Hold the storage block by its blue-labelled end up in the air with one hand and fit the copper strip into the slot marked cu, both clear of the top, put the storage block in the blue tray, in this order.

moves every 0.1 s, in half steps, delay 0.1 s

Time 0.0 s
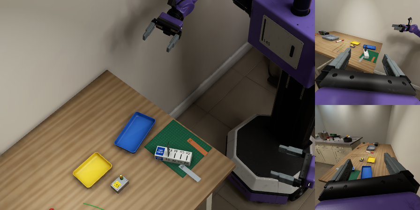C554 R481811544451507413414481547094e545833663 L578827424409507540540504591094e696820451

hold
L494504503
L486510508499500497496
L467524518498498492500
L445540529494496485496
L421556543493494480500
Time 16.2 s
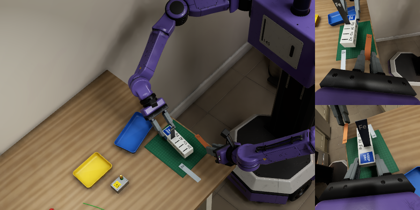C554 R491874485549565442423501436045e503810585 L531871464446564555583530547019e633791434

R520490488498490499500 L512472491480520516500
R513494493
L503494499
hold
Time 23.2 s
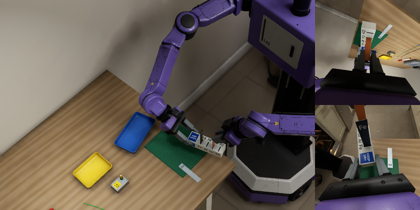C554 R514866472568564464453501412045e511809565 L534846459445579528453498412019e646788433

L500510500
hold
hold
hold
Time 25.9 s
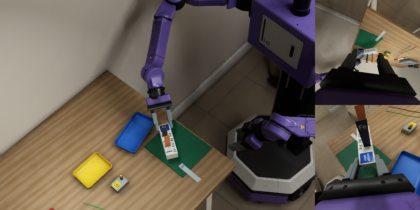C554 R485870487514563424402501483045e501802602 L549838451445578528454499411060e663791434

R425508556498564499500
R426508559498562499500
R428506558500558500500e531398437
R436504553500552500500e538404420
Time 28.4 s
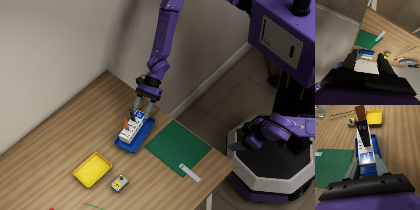C554 R461875505462563432413500549045e509776588 L549838451445578528454499411060e663792434

R502546501e491530475
R502540501e492526482
R502526501e493520492
R502514501e495514497
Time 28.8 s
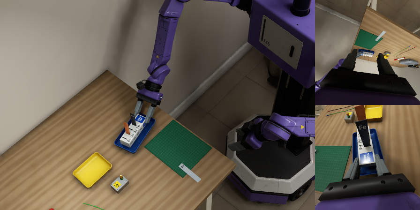C554 R461882505462563432413501549045e508780585 L549838451445579528454499411060e663791434

Re497506501
hold
hold
R500498500500502500510
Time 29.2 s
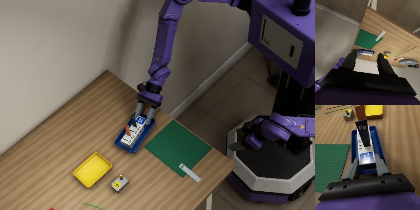C554 R461884505462563432413500549045e507781584 L549838451445579528454499411060e663791434

hold
hold
hold
hold
R501496503
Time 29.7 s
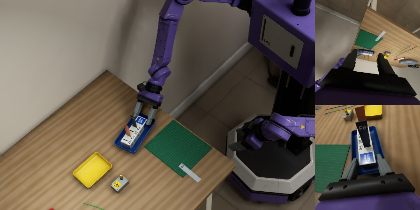C554 R461884505461563433413500550055e508781584 L549838451445578528454499411060e663791434

R503490506
R507476513
R513462518
R518440529
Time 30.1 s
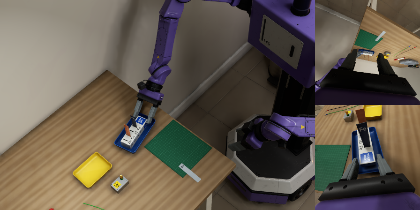C554 R462881507461563433413500550055e509778586 L549838451445578528454499411060e663791434

R522426538
R527416545
R526418547e539430554
R522434538e535444545
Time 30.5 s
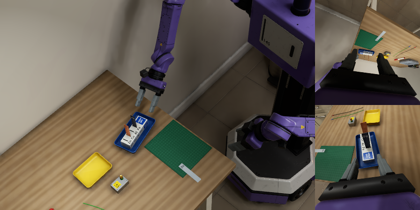C554 R466869513461563433413500550055e512769591 L549838451445578528453499411060e663791434

R515454527e525464533
R508478514e513482518
Re506492510
hold
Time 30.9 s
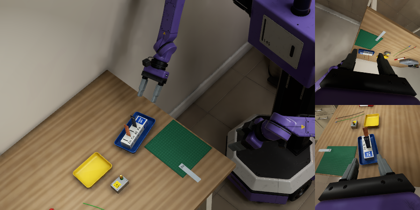C554 R468862517461563433413500550055e517761598 L549838451445578528454499411060e663791434

hold
R500498500
hold
hold
hold
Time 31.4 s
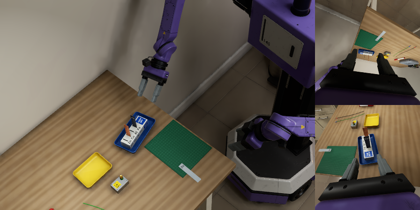C554 R468861517461563433413500550055e517761598 L549838451445578528454499411060e663791434

hold
hold
hold
hold
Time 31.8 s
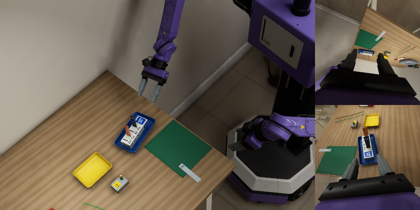C554 R468861517461563433413500550055e517761598 L549838451445578528454499411060e663791434

hold
hold
hold
hold
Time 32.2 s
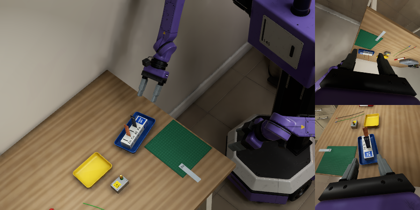C554 R468861517461563433413500550055e517761598 L549838451445578528454499411060e663791434

done
